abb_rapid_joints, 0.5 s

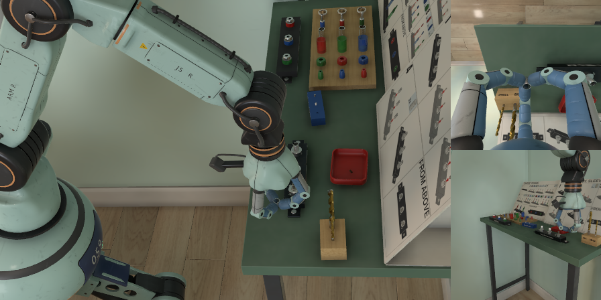R joints 7 16 104 2 50 -66, 449 -58 61, 1 0 -100, 53 85 1, 6, tips 0 -10 131, 10 7 132, -11 4 132. Torso joints 191. Camera 552 -797 958, -16 70 -70, 99 8 -15
MoveAbsJ [7.3,15.7,103.6,2.0,49.8,-66.2], vmax, fine, tool0;
g_MoveTo 6.1;
Set_thumb [0.0,-9.7,131.4];
Set_index [9.8,6.6,131.6];
Set_middle [-10.8,4.5,131.8];
Set_torso [191.2];

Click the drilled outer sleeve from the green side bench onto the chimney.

MoveAbsJ [-1.4,19.1,98.6,0.0,51.4,-56.4], vmax, fine, tool0;
g_MoveTo 3.8;
Set_thumb [0.0,5.2,119.5];
Set_index [-10.1,-5.8,111.1];
Set_middle [12.1,-5.6,110.8];
